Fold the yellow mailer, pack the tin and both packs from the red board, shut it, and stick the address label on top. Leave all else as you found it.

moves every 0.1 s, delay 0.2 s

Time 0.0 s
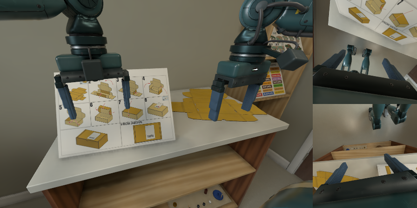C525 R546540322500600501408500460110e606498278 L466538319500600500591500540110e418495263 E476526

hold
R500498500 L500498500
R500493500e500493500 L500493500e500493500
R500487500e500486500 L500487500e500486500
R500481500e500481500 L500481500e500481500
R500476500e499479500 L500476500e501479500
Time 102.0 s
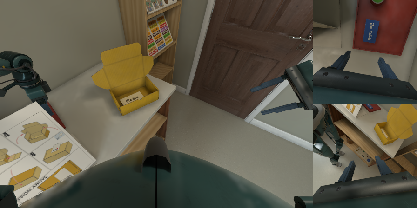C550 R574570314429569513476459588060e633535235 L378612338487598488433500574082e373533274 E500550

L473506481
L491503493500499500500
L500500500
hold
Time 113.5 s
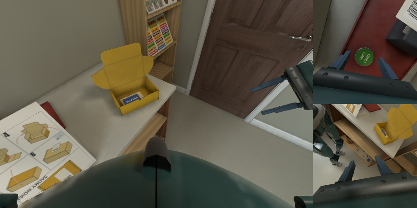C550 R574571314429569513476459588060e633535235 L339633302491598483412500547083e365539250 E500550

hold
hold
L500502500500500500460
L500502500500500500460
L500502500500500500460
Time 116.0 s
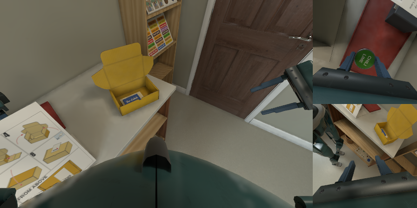C550 R574571314429569513476459588060e633535235 L354610321491598484414500551056e366536257 E500550

L544500531500507500500
L546500528500508500500
L549501523500508500500
L551501518500508500500
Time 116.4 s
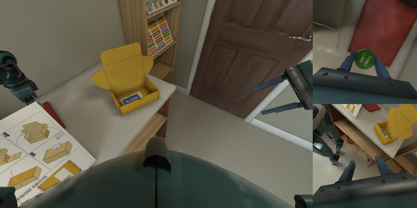C550 R574570314429569513476459588060e633535235 L371609336489598484418500558056e372534273 E500550

L551501511501509500500e513497519
L552501504501510499500e512496517
L553501498500510499500e511496514
L553502494500509500500
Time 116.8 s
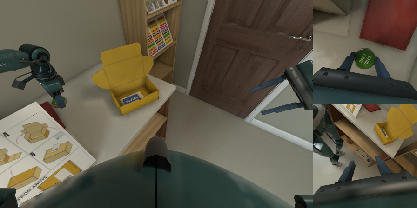C550 R574570314429569513476459588060e633535235 L393610344487598486427500568056e378534283 E500550

L553502495500509500500
L553502499500508500500
L552502509499507500500
L550503518499505500500
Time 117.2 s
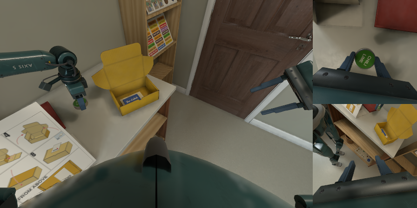C550 R574571314429569513476459588060e633535235 L417611343485598489437499578056e384533290 E500550

L547503526500504499500
L543503531
L542503533501502500500
L542503533501502500500
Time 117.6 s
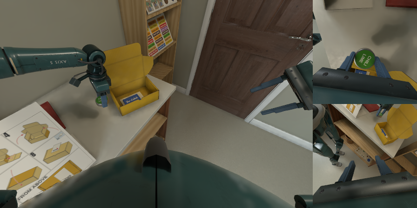C550 R574571314429569513476459588060e633535235 L439612350484598489444500583056e399535302 E500550

L542503534501502500500
L539503532501502500500
L524502519
L507500507
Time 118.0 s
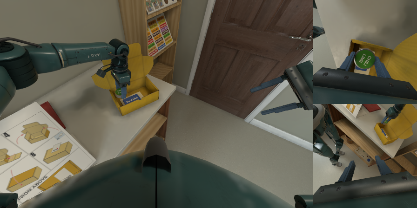C550 R574571314429569513476459588060e633535235 L457613364484598489446500584056e422539312 E500550

hold
hold
L500500501
hold
